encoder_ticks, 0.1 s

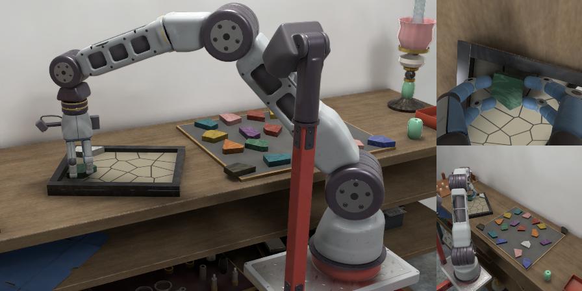R joints -52 36 76 1 69 62, 709 510 25, -2 0 -100, 98 -17 -2, 49, tips 19 -34 135, 18 31 131, -18 28 130, -18 -30 131. Torso joints 176. Camera -587 785 620, 83 -41 -38, -44 -90 1
1454,2455,2910,2057,2834,2753,49,19,-34,135,18,31,131,-18,28,130,-18,-30,131,176

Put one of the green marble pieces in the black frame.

1471,2462,2890,2103,2867,2739,59,19,-40,140,18,35,135,-18,33,131,-18,-34,133,176
